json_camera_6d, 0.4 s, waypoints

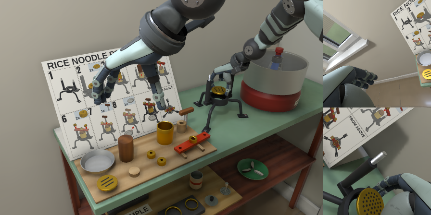R 211 -65 1030, -4 87 49, -68 -38 63, 51, tips 13 8 105, 20 72 106, 5 71 105, -8 35 50. L -48 -14 461, -2 86 51, 95 18 -27, 81, tips 13 10 103, 18 -89 104, 3 -89 105, -11 -90 102. Base. Camera 582, 2 -86 -52
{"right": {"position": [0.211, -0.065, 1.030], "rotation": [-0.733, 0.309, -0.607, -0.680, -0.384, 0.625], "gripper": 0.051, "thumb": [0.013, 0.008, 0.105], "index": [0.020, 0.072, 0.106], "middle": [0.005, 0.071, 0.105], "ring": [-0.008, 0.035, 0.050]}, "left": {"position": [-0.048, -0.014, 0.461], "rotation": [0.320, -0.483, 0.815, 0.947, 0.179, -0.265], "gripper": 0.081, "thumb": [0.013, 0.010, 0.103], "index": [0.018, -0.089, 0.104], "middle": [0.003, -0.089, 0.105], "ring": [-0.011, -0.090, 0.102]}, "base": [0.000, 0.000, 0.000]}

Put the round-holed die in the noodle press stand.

{"right": {"position": [0.212, -0.055, 1.036], "rotation": [-0.732, 0.298, -0.612, -0.680, -0.379, 0.628], "gripper": 0.036, "thumb": [0.013, 0.014, 0.104], "index": [0.020, 0.071, 0.106], "middle": [0.005, 0.068, 0.104], "ring": [-0.008, 0.035, 0.050]}, "left": {"position": [-0.048, -0.014, 0.461], "rotation": [0.320, -0.483, 0.815, 0.947, 0.180, -0.265], "gripper": 0.081, "thumb": [0.013, 0.010, 0.103], "index": [0.018, -0.089, 0.104], "middle": [0.003, -0.089, 0.105], "ring": [-0.011, -0.090, 0.102]}, "base": [0.000, 0.000, 0.000]}
